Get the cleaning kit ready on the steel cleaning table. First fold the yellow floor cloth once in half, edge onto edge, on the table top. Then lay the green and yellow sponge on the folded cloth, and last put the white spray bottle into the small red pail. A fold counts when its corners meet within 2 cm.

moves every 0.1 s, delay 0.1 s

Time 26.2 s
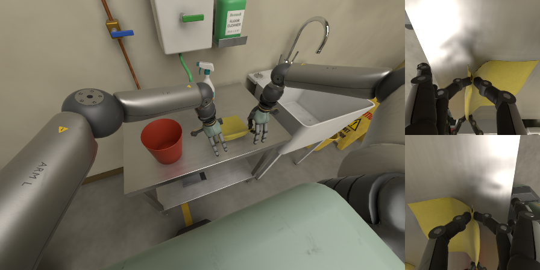C552 R566640370491600501529504405000t500489643i523578645m500507645r477578645e615544314 L516641356524597511471496596000t500510644i523415643m500492644r477423645e445548300

R501448496498500499500 L501452494498500499500t500496499m500505499
R501448495e497476497 L501452494m500503499r500497499
R500447495499500499500e494468497 L501451493i500494496r500497499
R500449496498501499500e491462496 L501454493499501500500m500504499
R499471499e489472500 L500474497500500500500r500498499
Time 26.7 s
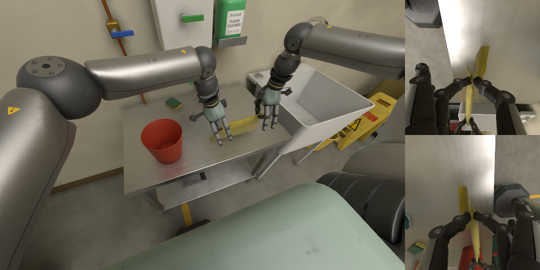C552 R567611368491600499530502405000t500489643i523578645m500507645r477578645e616532310 L517614353524597509470498596000t500510644i523413641m500492645r477418643e442533298

R498498505e490489505 L498500503502500501500
R496519511 L497520510504500502500e503507501
R494528517 L495528516506500502500
R492531521 L493531520507500502500t500495498
R491530524 L491531523507500501500m500505498
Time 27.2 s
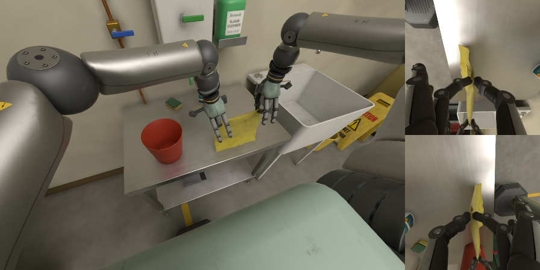C552 R565611373492600497529500404000t500489643i523578645m500507645r477578645e610525314 L516615357522596514471493595000t500510645i523410639m500492645r477416642e444532298

R490529526 L491530526507500501500
R490529527e474515523 L491530526507500502500t500494497i500499499m500507497r500502501
R492524521e479517519 L493524520506500502500t500493497i500501500m500508496r500503502
R496516513 L495515512504500501500t500492497m500510496r500504502
R498506505 L498506504t500495498m500506498r500504502
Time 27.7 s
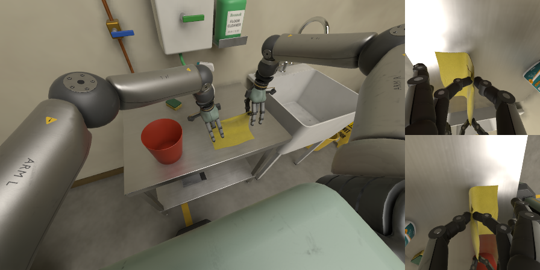C552 R561627386492600497529499404000t500489643i523578645m500507645r477578645e598532324 L512631370519595525472481594000t500510644i523412640m500493645r477417643e448542299

R499500500 L499500500i500496497m500504499r500501500
R499498498 L499499498i500494496r500498499
hold
Li500493496r500497498
hold
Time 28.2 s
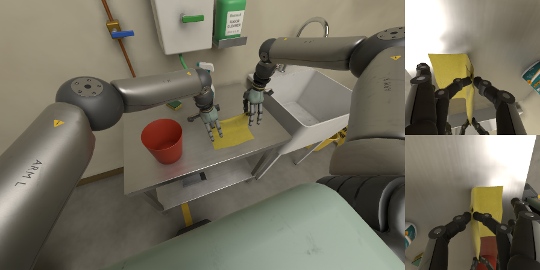C552 R560629388492600497529500404000t500489643i523578645m500507645r477578645e597533326 L511633372519595527472479594000t500510645i523413642m500492645r477419643e449543300

Lr500498499
Lm500505498
Li500501500
R501502494500499500500 L501502494498499499500
R503507488499498500500 L503506489496499498500i500503501
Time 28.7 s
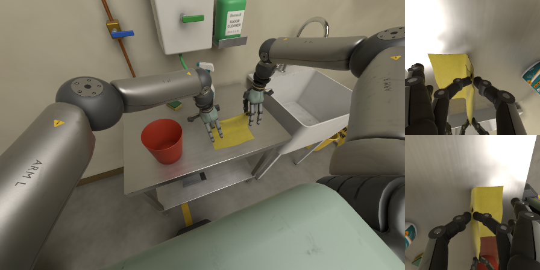C552 R560629388492600497529500404000t500489643i523578645m500507645r477578645e597533326 L511633372519595527472479594000t500510645i523409638m500492645r477416642e449543300

R506513481498498499500e507510498 L506511483493499498500i500504503
R509517477497498499500e511514496 L507514479490498497500i500505503
R509520475496499499500e511516496 L507515479488498496500
R508520477496499499500e508512497 L505515481489499496500i500501501
R505517482497500499500e502508500 L504512485491500497500i500501500
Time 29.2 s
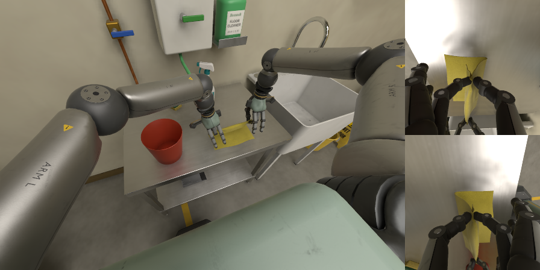C552 R564637379493599493532495405000t500489643i523578645m500507645r477578645e603538323 L514639364523596513468495595000t500510645i523415642m500492645r477416642e450548300

R503512486498500499500 L502508489494500498500
R502506491 L501504493497500499500i500500499
Li500500499
hold
Li500500501
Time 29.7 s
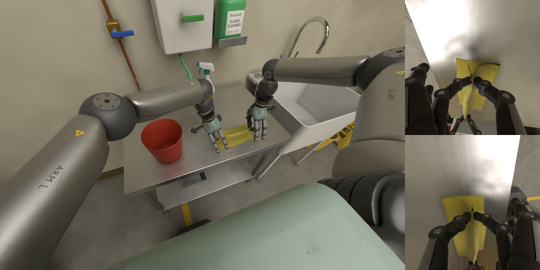C552 R566643373494599490532492406000t500489643i523578645m500507645r477578645e605540322 L516644359526596503468506595000t500510645i523416641m500492645r477416642e452552300

hold
L499499498
hold
R500500498
R500504495499500499500 L500501495498500499500i500499499
R501508492497500499500 L501503492497500499500
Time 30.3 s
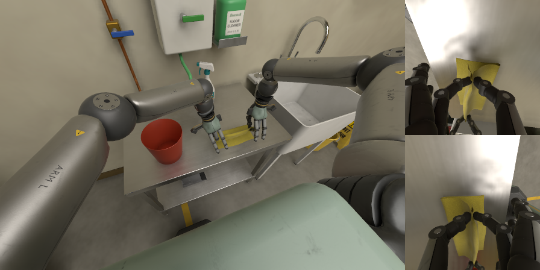C552 R566643373494599490532492406000t500489643i523578645m500507645r477578645e605540322 L516644359526596503468505595000t500510645i523415642m500492645r477416642e452552300

R502511491497500499500 L502505490496500499500
R503512491498501499500 L503506489496501499500i500501500
R502510493 L501506493
R500508497502500501500 L499506498501500500500
R498505501504500502500e505510497 L498507502504500501500
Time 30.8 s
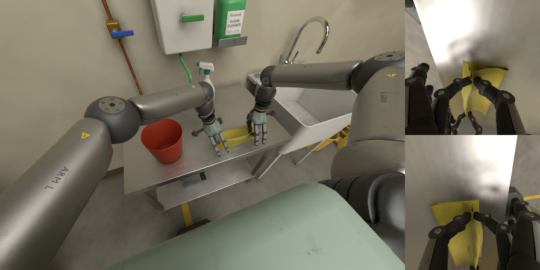C552 R567649369496599485531487406000t500489643i523578645m500507645r477578645e604543323 L517647355528596497469512594000t500510645i523416642m500492645r477416642e453554299

R498504502505500502500 L497508504505500501500
R499504501505500501500 L497508504505500501500
R499504501505500501500 L498507502505500501500
R499503501505500502500 L499507501505500501500
R499502500t500507497 L498506501504499501500i500499500
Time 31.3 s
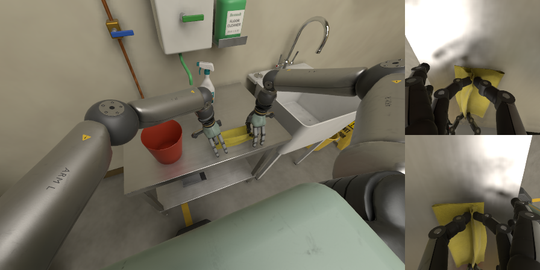C552 R567652371493600494532496405000t500489643i523578645m500507645r477578645e608546320 L516651358526596505469504595000t500510645i523416642m500492645r477416642e452556299

R499500499502500501500t500505498i500506497m500491496r500506497 L499503499t500497499i500495497m500503499r500495497
Rt500501500i500514492m500499499r500516491 L499500499t500501500i500489493m500499500r500488492
Rt500497501i500518490m500504501r500518489 Lt500503500i500487491m500496501r500484489
Rt500497502i500516489m500505502r500517489 Lt500504500i500488492m500496501r500486490
Rt500496502i500513490m500505502r500512491 Lt500504501i500492494m500496501r500492494
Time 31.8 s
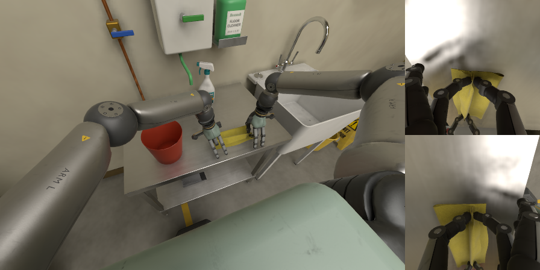C552 R566653371491600497532500405002t500489644i523590639m500508645r477590638e610546319 L516653359525596508468500595001t500510644i523407636m500491646r477406636e451557300

Rt500496501m500505501 Lt500505501i500494495m500496501r500496497
R500498499t500494500m500507500 L499498498t500508501i500498498m500493501
R500496499t500497500m500504500r500503497 L499496499t500507501i500496497m500495501
R499494499t500495500m500505500 L499494499t500509500m500494500
R499492498t500498500m500502500 L500492498t500502500i500498498m500499500
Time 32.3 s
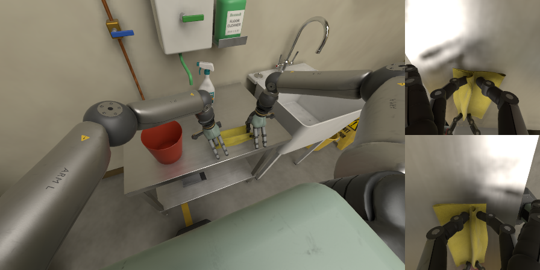C552 R567652371491600497532500405014t500484645i523602629m500516646r477600632e610546319 L516652359525596508468500595015t500517645i523399631m500484647r477397629e451557300

R499487498t500495500m500504500 L499487498t500503500m500497500
R499481499t500493500m500506500 L499481498t500504500m500495500
R500477499t500494500m500505500 L499477498
R500478498 L499478498500501501500
R500486499 L499486499
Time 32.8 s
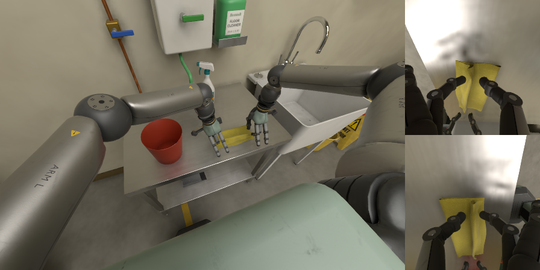C552 R567645371491600497532500405027t500477645i523602629m500522646r477600631e612544317 L516645358525596508468500595026t500523645i523397629m500479647r477398630e449552300

R500494499 L500495499500500500500m500499500
hold
hold
R496498501502497499500t500498500m500502500 L497488495
R492496503505493498500t500495500m500505500 L496476490
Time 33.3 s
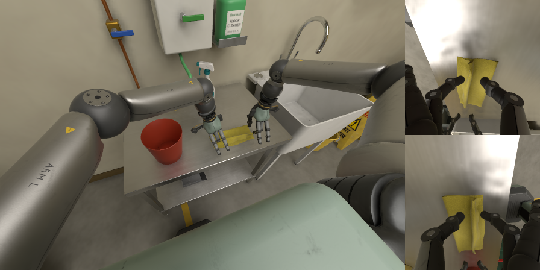C552 R567641371491600497532500405030t500475645i523602629m500523646r477600631e612543316 L516641359524597508469500595029t500524645i523397629m500477647r477398630e449550300

R488493506508490497500t500491500m500509500 L493463487
R486492508510487496500t500489500m500511500 L491454484
R485491509511485495500t500488500m500512500 L490451482e481469496
R485491509511485496500t500488500m500512500 L488454481e481469494
R485492509511485496500t500487500m500512500 L482458481e477474493
